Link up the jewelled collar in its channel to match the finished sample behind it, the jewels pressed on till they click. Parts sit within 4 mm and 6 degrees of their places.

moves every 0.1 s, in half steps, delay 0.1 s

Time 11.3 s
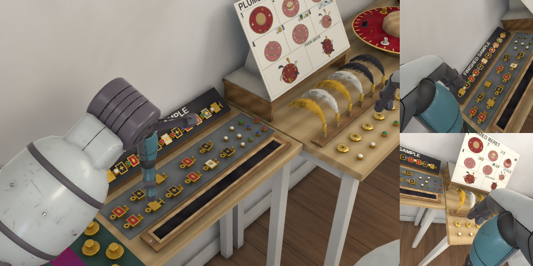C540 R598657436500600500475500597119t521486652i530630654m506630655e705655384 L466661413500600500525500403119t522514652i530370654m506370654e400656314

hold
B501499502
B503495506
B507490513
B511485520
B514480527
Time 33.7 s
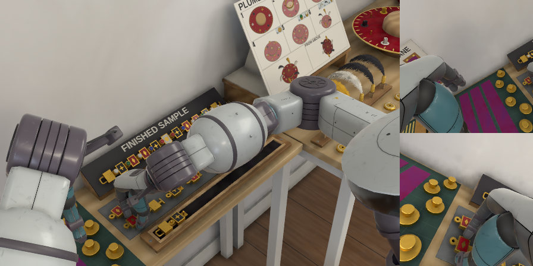C540 R450723435491599494432499573014t522533653i523581655m508555593e565682490 L431654380500600500573500432119t522514652i530370654m506370654e437655263

Rt500505499i501493498m500500498
R501506498t501510498i501491497m500499496
Ri501491497
Rt501510498i501490498m500500496
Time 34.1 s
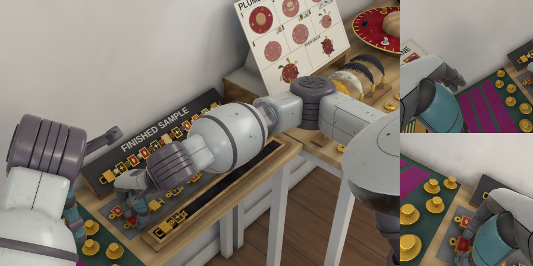C540 R450723435491599494432499573013t521533653i523579655m508555591e565682490 L431654380500600500573500432119t522514652i530370654m506370654e437655263

Ri501490498m500500496
R500500500m500500496
R500490500m500500496
R500476500
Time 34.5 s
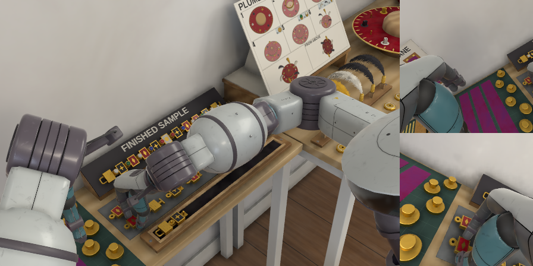C540 R450723435492599493432499573012t521533653i523579655m509554586e565682490 L431654380500600500573500432119t522514652i530370654m506370654e437655263

R500462500t502511497m500500496e496488501
R508456500
R518456503m500500496
R539464508
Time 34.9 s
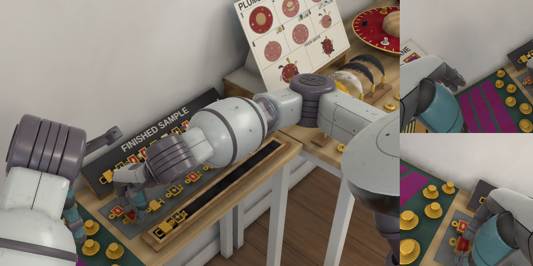C540 R450718435492599493432499573012t521534653i523579655m509554582e564680490 L431654380500600500573500432119t522514652i530370654m506370654e437656263

R565482511500502500500t501510498m500501498
R587496515
R599502516501502498500
R601504517501502498500
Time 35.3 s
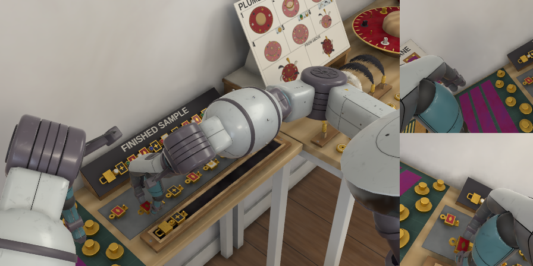C540 R462712437491599494433499574013t522534653i523579655m509555579e573678494 L431654380500600500573500432119t522514652i530370654m506370654e437656263

R595512515501504498500
R577518512
R554522508
R530518504
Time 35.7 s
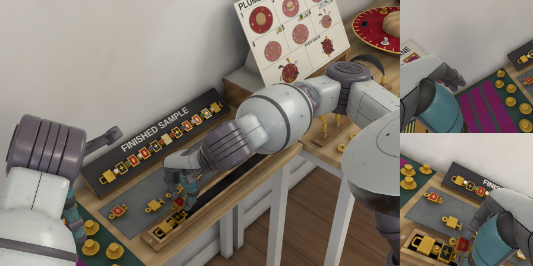C540 R481714441491599494434498575013t522534653i523579655m509555579e589679500 L431654380500600500573500432119t522514652i530370654m506370654e437656263

hold
R502502501
hold
hold
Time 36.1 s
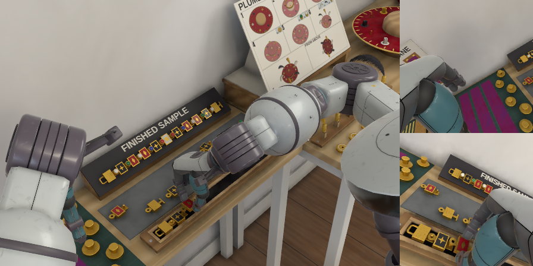C540 R485716441492599494434499575013t522534653i523579655m509555579e593680501 L431654380500600500573500432119t522514652i530370654m506370654e437656263

R499504502500496500500
R499510504500494500500
R499514504499494502500
R498516499t501508499i501493498
R499516498t500503499i500498499
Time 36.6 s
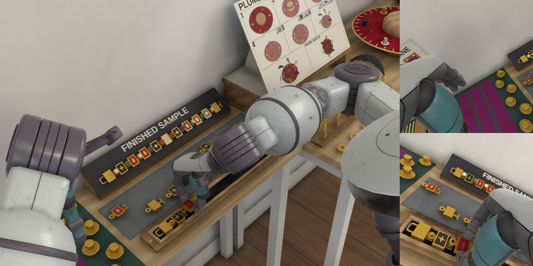C540 R485717442492599494432499574013t522534653i523579655m509555579e595681501 L431654380500600500573500432119t522514652i530370654m506370654e437656263

R499514498t500499500i500501500
hold
Rt500499500i500501500
Rt500499500
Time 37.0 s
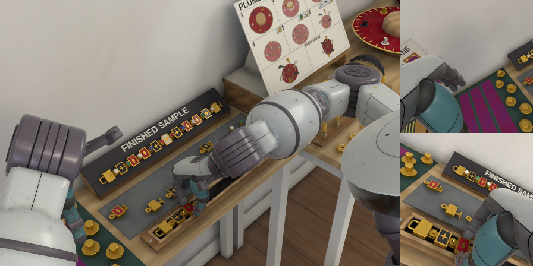C540 R485720442491599494432499573015t521532653i523580655m509555579e595683501 L431654380500600500573500432119t522514652i530370654m506370654e437656263

Rt500497500i499503500
Rt500493500i499508500m500500502
Ri499510499m500500505
Rt500497500i499506499m500500507
